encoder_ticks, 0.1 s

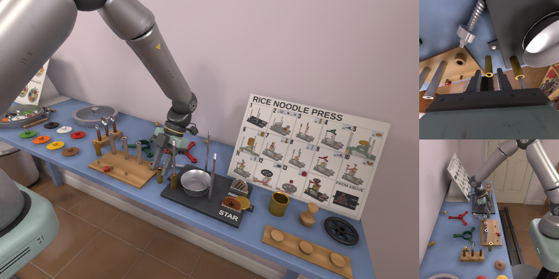R joints 37 38 13 108 -14 63 0, 385 -196 57, -44 12 -89, -26 -97 0, 36. Torso joints 517. Base. Camera -41 -518 490, 80 31 -51, 41 -91 9
2467,2476,2196,3277,1891,2765,2045,36,517,0,0,2048

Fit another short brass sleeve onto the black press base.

2467,2475,2196,3277,1891,2765,2045,0,517,0,0,2048
